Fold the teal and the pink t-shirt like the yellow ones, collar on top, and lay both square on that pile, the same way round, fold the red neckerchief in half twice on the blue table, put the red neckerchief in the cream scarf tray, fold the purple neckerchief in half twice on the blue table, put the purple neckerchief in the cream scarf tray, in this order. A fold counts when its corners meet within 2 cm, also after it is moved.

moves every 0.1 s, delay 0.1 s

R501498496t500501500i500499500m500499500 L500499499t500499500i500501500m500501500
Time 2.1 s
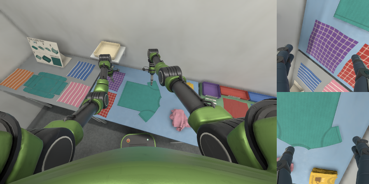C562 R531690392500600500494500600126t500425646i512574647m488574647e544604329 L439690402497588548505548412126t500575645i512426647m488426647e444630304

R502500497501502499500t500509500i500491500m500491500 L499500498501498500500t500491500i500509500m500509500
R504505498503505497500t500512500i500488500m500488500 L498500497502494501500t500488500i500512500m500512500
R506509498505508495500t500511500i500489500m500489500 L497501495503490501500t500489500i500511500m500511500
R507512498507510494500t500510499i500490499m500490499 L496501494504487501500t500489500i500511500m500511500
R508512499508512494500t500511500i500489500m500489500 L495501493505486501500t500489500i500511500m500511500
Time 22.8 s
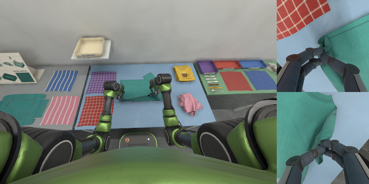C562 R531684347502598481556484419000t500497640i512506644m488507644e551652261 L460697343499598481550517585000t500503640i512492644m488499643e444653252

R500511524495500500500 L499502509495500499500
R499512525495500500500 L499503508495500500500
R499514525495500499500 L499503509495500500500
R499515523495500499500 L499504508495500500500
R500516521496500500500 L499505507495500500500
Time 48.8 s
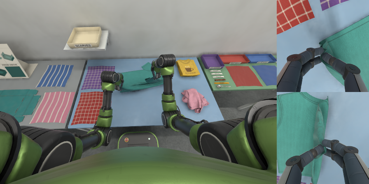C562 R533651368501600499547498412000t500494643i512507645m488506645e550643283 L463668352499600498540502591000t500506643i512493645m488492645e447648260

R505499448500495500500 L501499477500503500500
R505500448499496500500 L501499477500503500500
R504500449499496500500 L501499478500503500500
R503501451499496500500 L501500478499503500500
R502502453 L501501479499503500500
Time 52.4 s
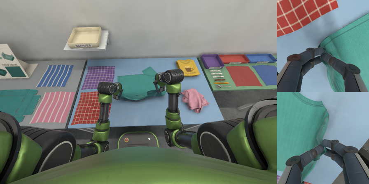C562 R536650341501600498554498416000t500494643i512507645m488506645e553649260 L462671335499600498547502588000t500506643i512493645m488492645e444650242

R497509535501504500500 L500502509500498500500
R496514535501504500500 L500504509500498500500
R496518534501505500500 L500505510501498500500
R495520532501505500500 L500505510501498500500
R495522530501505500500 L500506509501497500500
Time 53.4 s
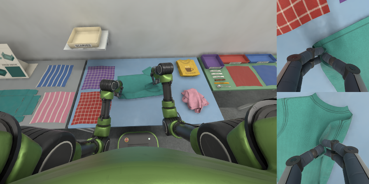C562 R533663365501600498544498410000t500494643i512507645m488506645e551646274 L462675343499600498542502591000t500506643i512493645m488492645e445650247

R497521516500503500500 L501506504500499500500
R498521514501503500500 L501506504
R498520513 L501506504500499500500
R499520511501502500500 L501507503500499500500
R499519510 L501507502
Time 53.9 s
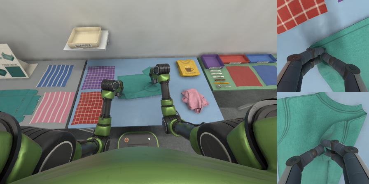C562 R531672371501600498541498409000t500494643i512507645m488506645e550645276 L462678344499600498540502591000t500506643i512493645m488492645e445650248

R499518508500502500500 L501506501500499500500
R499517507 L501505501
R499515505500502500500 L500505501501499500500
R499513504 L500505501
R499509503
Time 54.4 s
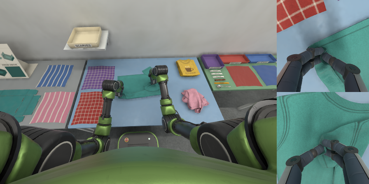C562 R531679375501600498539498408000t500494643i512507645m488506645e550645277 L462680345499600498539502592000t500506643i512493645m488492645e445650249

L500501499500499500500
R500502500
hold
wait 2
R500499500 L500499501
R499499501t500505498i500495498m500496498 L500499502t500495498i500504499m500505498
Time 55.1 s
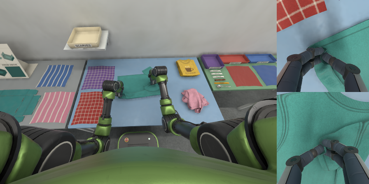C562 R531681375501600498538498408000t500494643i512507645m488506645e550645277 L462681345499600498538502592000t500506643i512493645m488492645e445650248

R499498502t500497501i500502500m500502500 L500499503t500502501i500498501m500499500
R499498502t500491502i500507501m500507501 L500499503t500509503i500492502m500493501
R499498503t500489503i500509501m500509501 L499499503t500510503i500491502m500492501
R499498503 L499499503t500509502
R499498503t500494501i500506501m500506501 L499498503t500506501i500495501m500495501
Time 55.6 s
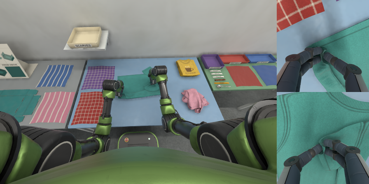C562 R531680376501600498538498408007t500488644i512512646m488511646e550645278 L462681347499600498538502592007t500513645i512488646m488488646e445650249

R499498503t500495500i500505500m500505500 L499498504t500504500i500496500m500496500
R499498503m500504500 L499498504t500503500m500496500
R499499503t500496500i500504500m500504500 L500498504t500503500i500497500
R499499503 L500498504t500503500i500497500m500497500
R499499502t500497500i500503500m500503500 L500498503t500503500i500496500m500497500
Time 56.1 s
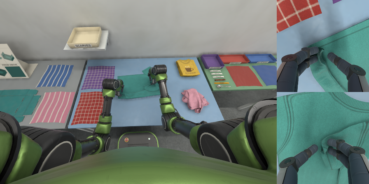C562 R530680378501600498538498408022t500480645i512519646m488519646e550644279 L462680348499600498538502592021t500520646i512482647m488482647e445650251

R499498502 L499499503t500503500m500497500
R499497502 L499498502
R499494501 L499495502
R499490501 L500491501
R500486500 L500487500
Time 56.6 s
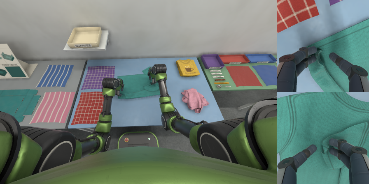C562 R530679379501600498538498408028t500477645i512522646m488521646e549644281 L462680350499600498538502592028t500523646i512478647m488478647e446649253

R500484501 L500484500500501500500
R500484501 L500483501
R500484502 L500484502
R500486502 L500485503
R500487505t500501500 L500487505500499500500t500499500i500501500m500501500
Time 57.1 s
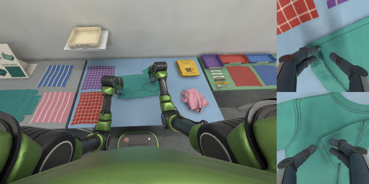C562 R530674380501600498538498408028t500477645i512522646m488522646e549643283 L462674350499600498539502592028t500523646i512478647m488478647e446649255

R499489514 L498489514500498500500
R498490526500501500500 L496491525500497500500
R496493544t500504499i500497499m500497499 L493492542500496500500t500499500
R495494559t500501500i500498500m500498500 L491493556500495500500i500501500
R494495567t500504499i500497500m500497500 L490495564500494500500t500499500m500501500
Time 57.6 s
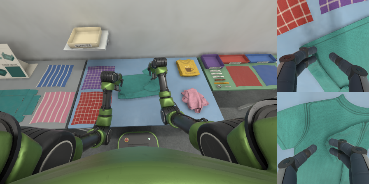C562 R529670387501600498538498407026t500478645i512521646m488521646e548640290 L461670357500600498537502593026t500522646i512479647m488479647e446648263

R495496566501499500500t500499501i500499501m500500501 L490496564500494500500
R495498557501498500500t500503500i500498500m500498500 L491498556501495500500t500499500i500501500m500501500
R496501547501497500500t500499500i500501500m500501500 L492501547501496500500
R497504538501496500500t500499500i500501500 L493505539501496501500
R498508533501496500500t500499500i500501500m500500501 L493508534t500499500i500501500
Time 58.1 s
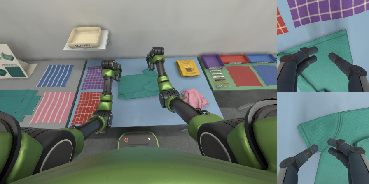C562 R527670410501600497539497408021t500481645i512519646m488519646e546625310 L457669380500600497530503595024t500521646i512480647m488480647e447641282

R498511528501496500500 L494511529501497500500m500501500
R498513524501496500500m500499500 L495513525501498500500
R499513520501496500500 L496514521501498500500
R499512515501496501500 L497513517
R500508509 L498509511
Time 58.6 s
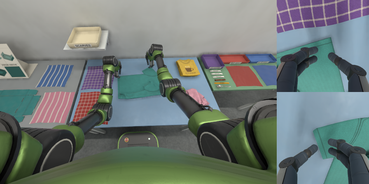C562 R526674422501600498544497410022t500480645i512520646m488519647e545613321 L455674392500600497527503596022t500520646i512481647m488481646e447636291

R500504504 L499504505501499500500
L499501501
R500499499
hold
hold
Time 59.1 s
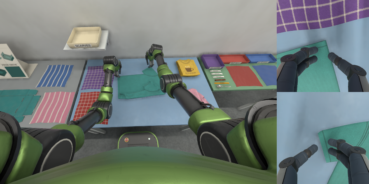C562 R526676425501600498546498411022t500480645i512520646m488519646e545608324 L454676395499600498525502597022t500520646i512481647m488481646e446635293

hold
hold
hold
R500498497
hold
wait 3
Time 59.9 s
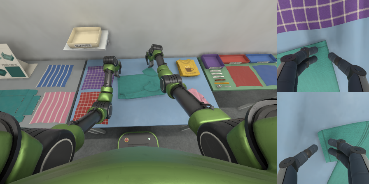C562 R526676424501600498546498411022t500480645i512520646m488519646e545609324 L454676395499600498525502597022t500520646i512481647m488481646e446635293

R501502498500501500500t500501500i500499500m500499500 L500503500t500497499i500502499m500501499
R501505498500502500500t500505499i500496499m500495499 L499506501500499500500t500493498i500505499m500505499
R501510497500503500500t500501500i500499500m500499500 L497510502500498500500t500497499i500502499m500502499
R500512498500504500500t500506498i500495499m500495499e498498503 L497512503500497500500t500493498i500506499m500505499
R500513497500504499500t500501500i500499500m500499500 L497513503t500502501i500499501m500499501
R500512498t500506498i500495499m500495499 L498512502500498500500m500499501
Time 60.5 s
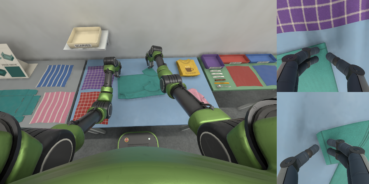C562 R526679424501600498543498410015t500484644i512517646m488515646e545609324 L453679396500600498523502597012t500514644i512485646m488485645e446634294

R500510498500502500500t500497502i500501501m500502501 L499510500
R500509498 L500509499
R500507498t500496502 L500507499
R501505498 L500506499
hold
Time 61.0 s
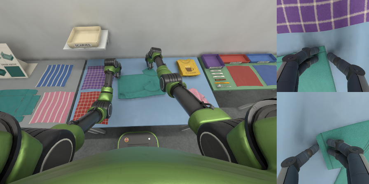C562 R526683424501600498541498409017t500482646i512516646m488516647e544608325 L453683396500600498522502598017t500517645i512483647m488483646e446634294

hold
R500502498m500502500
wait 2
R501502497t500501500i500500501m500500501 L500502498t500499500i500501500m500501500
R501502496t500504499i500498500m500498500 Lt500495498i500504499m500504499
Rt500509496i500494498m500494498 L500502497t500498500i500501500m500501500
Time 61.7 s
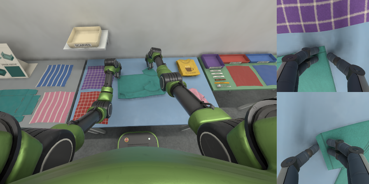C562 R526683425501600498541498409017t500483646i512516646m488516646e544607326 L453683397499600498522502598017t500517645i512484646m488483646e446634295

R502502495t500514494i500490496m500490496 L500502497t500495498i500504499m500504499
Rt500513494i500490496m500490496 L500502496t500502501i500498501m500499501
R501500496t500508497m500493498 Lt500497499i500502500m500502500
R501499496t500505499i500495499m500496499 L499501496t500500501i500500501m500501501
R501499496 L499501495t500497501i500502501m500503501
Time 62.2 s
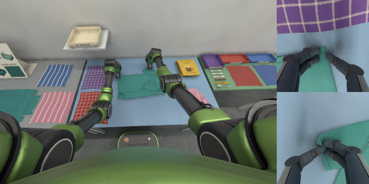C562 R527684423501600498541498409000t500495640i512508643m488508643e544609324 L453683396499600498522502598010t500514644i512487645m488487646e446635293

R501499495i500495499m500496499
Rt500505498i500494498m500495499 L499502495t500497501i500502502m500503501
R502500496 Lt500496500i500502501m500504501
R502500496t500506498i500494498m500495498 L499502496t500495500i500503501
Rm500495498 Lt500495500i500504501m500504501
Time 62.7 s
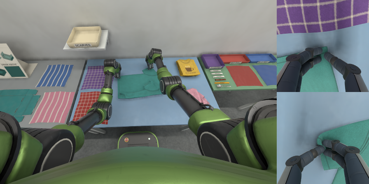C562 R527683422501600498541498409000t500495641i512507644m488507644e545611323 L452683395500600498522502598002t500511646i512491646m488491646e446635292

Ri500494498 L500502497t500495500m500505500
Ri500493498m500494498 Lt500494500i500504501m500505500
Rt500507497 Lt500494500i500505500m500506500
Li500505500
R500499498 Lt500492496i500505498m500507497
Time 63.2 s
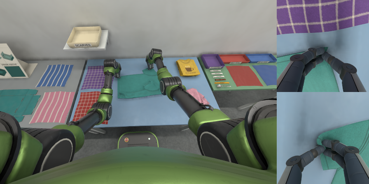C562 R527683422501600498541498409000t500495642i512507645m488507644e545612322 L452683394500600498522502598000t500506647i512495647m488495647e446636292

R500495497i500493497 L500501498t500485492i500510495m500512494
R500490495 L500497497t500481489i500514493m500515492
R501484492 L500492495500501500500i500513494m500514493
R501479490500501500500 L500488494t500483491
R501478489 L500486494m500513494
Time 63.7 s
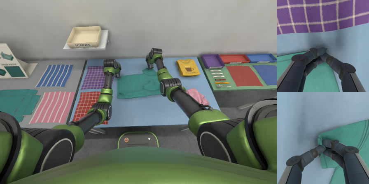C562 R527681421501600498541498409000t500496642i512507645m488507644e545614320 L452682394500600498522502597000t500502645i512498646m488498647e446636291

R501480490m500493498 L500487494500501500500
R500486493500501500500
hold
Rt500508497i500492497
hold
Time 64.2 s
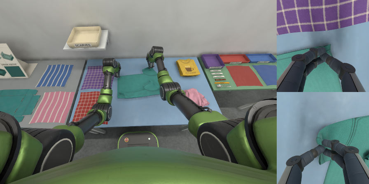C562 R528675418501600498540498408000t500495642i512507645m488506645e546618317 L452678392500600498523502597000t500502645i512498646m488498647e446636291

Lt500503500i500498500m500498500
Rm500493497
Rt500509496
Ri500491497 Lt500499499i500501499m500501499
R500499500 Lt500497499i500502499m500502499
Rm500492497 Lt500498499m500501499
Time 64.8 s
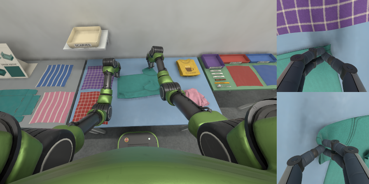C562 R528675418501600498540498408000t500496643i512507645m488506645e545618317 L452678392500600498523502597000t500505645i512496646m488496647e446636291

R500499500i500491496 Li500501500
hold
hold
Rm500492496
Ri500491496
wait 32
L501499499
L501500500t500499500i500501500
L502501500t500505500i500495500m500495500
L502502501i500496500m500496500
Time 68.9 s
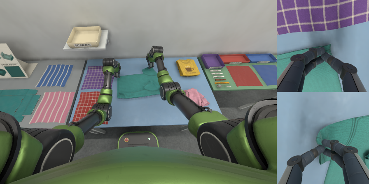C562 R528675418501600498540498408000t500496643i512506645m488506645e545618317 L453678392500600498523502597000t500505645i512496647m488496646e446636290

L502502500t500512500i500488500m500488500
L502502500500499500500t500504500i500496500m500496500
L502502500t500509500i500491500m500491500
L502502501t500504500i500495500m500496500
L502502501t500506500i500493500m500493500
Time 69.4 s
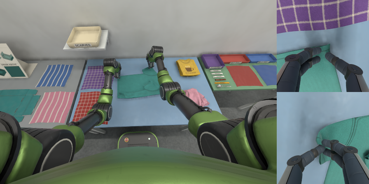C562 R528675418501600498540498408000t500496643i512506645m488506645e545618317 L453679393499600498523502597011t500515645i512487646m488487646e446636291

L502502501
L502501500t500504500i500496500m500496500
L502501500
L501502500
L501504500
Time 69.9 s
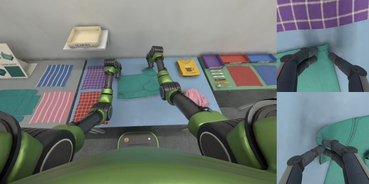C562 R528675418501600498540498408000t500496643i512506645m488506645e545618317 L454680393500600498523502597023t500521645i512481646m488481646e447636291

L500505499
L500506499
L500506499
L500505499
hold
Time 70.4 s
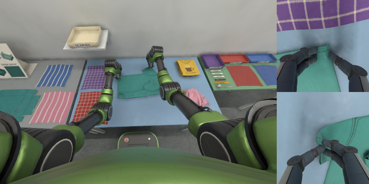C562 R528675418501600498540498408000t500496643i512506645m488506645e545618317 L454683393500600498523502597024t500521645i512480646m488480646e447636291

L500502499m500499500
L500502498500499500500t500495498i500504499m500503499
Lt500489496i500508498m500507498
L500502497t500486495i500511497m500511497
L500501496t500489496
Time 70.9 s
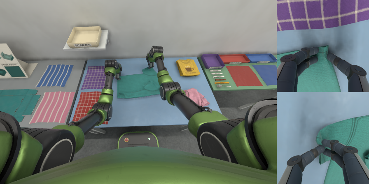C562 R528675418501600498540498408000t500496643i512506645m488506645e545618317 L454683393499600497522503598014t500515643i512484645m488484645e447636291

L499500496t500492497i500507498m500507498
L499500496t500495499i500505499m500505499
L499499496i500505499m500504499
L499499496t500497500m500504500
L499499496t500496499i500504499
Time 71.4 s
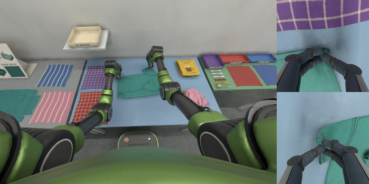C562 R528675418501600498540498408000t500496643i512506645m488506645e545618317 L454683392500600498522503598000t500506640i512492643m488492643e447637290

Li500505499m500504499
L499500497t500495499m500504499
L500500496i500505499
L499500496t500494498m500505499
L500500496i500506498
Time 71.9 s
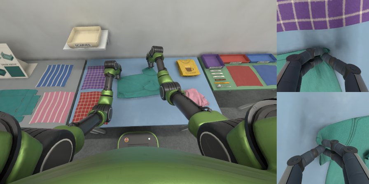C562 R528675418501600498540498408000t500496643i512506645m488506645e545618317 L454683391500600498522502598000t500506642i512493644m488493644e446637289

Lt500493497m500506498
hold
L500500498i500506498
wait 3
L500497498i500506498
L500494497500501500500
L500490496
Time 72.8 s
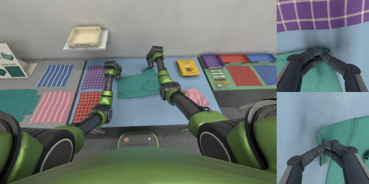C562 R528675418501600498540498408000t500496643i512506645m488506645e545618317 L454683390500600498522502598000t500506642i512493644m488494644e446638288

L500487496i500507497
L500486496501501500500m500506498
L500487496
L500491497500501500500
Lt500492497
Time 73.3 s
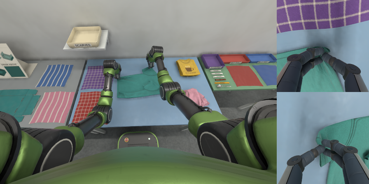C562 R528675418501600498540498408000t500496643i512506645m488506645e545618317 L454679389499600498523502597000t500506642i512494645m488494644e446638288

hold
hold
Lm500507497
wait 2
R501492494501500500500 L500497498501500500500
R501486490502500500500 L500495497502500500500
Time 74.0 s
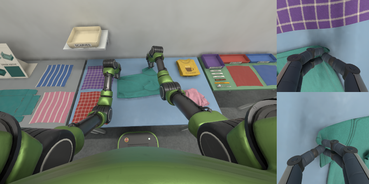C562 R528675418501600498540498408000t500496643i512506645m488506645e545618317 L454678389499600498524502597000t500506642i512493645m488494645e446638288

R501479485503501500500 L500492496504501500500
R501475482504501500500 L500491495504501501500
R501473480504501500500 L500490495505501501500
R501473478504501501500 L500490495505500501500
R501473477504501501500 L499490495505500501500
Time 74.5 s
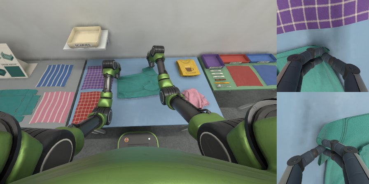C562 R528668413501600502539502408000t500496643i512506645m488506645e546624311 L454676388499600502524498597000t500506642i512493645m488494645e446639285

R501473475504501501500 L499489495505500500500
R501474474504501500500 L499490494506501501500
R501476473504501500500 L500490493506501501500
R501479472505501500500 L500492493507501501500
R501482471506501501500 L500493493507500501500
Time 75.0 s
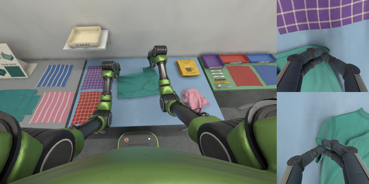C562 R528658405500600508538507408000t500496643i512506645m488506645e547631303 L453672386498600509525492596000t500506642i512493645m488494645e446641281

R502487469507501501500 L500496492508500501500
R502492468507501501500 L500497491509500501500
R502498467508501501500 L501499490510501501500
R502502467508501501500 L501499490511501501500
R503506466509502501500 L501501489511501501500
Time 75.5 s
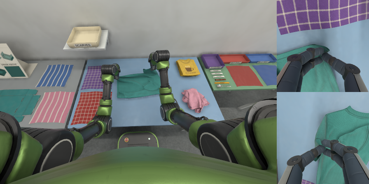C562 R529653393499599517536516408000t500496643i512506645m488506645e548639291 L453670384497598520525482595000t500506642i512493645m488494645e446644273

R503508465509502502500 L501501488511501501500
R502510465510502502500 L501503488511501502500
R502511466510501502500 L501503488512501502500
R502512468510501501500 L501503488511500502500t500492496
R502513470509501501500 L501504489511500501500
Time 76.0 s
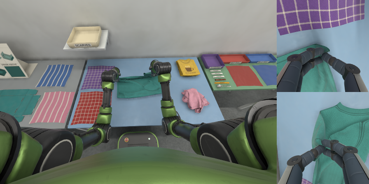C562 R530656381497596529534529410000t500496643i512506645m488506645e550646272 L454671380495594534527468591000t500506642i512493645m488494645e446648262

R502514472509501501500 L501503490510500501500
R501514475508501501500 L500504491509501501500
R501515477507500501500 L500504492509501501500
R501515480507500501500 L500505492508501501500
R501516481506500501500 L501506493507500501500
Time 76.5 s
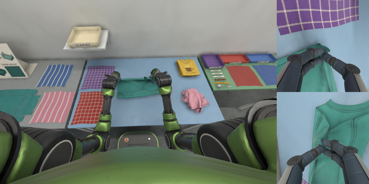C562 R530661371496591540532539414000t500496643i512506645m488506645e553650255 L454672377494588546528457586000t500506642i512493645m488494645e445649252

R501516483506500501500 L501506494506500501500
R501516484506500501500 L500507494505500501500
R501516486505500501500 L500507495505501501500
R500516487505500500500 L500507495505501501500
R500516488504500500500 L501507496504501501500
